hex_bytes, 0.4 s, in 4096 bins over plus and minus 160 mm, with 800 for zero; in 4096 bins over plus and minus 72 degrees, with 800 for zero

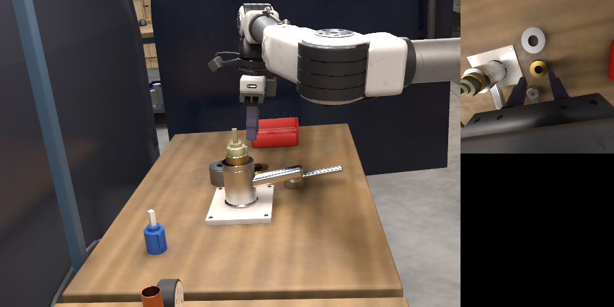R 15 317 1051, -12 99 1, 12 0 99, 44. Base. Camera 431, -3 33 94, 99 10 0

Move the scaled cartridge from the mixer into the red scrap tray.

8E25344B480299880099A800800800
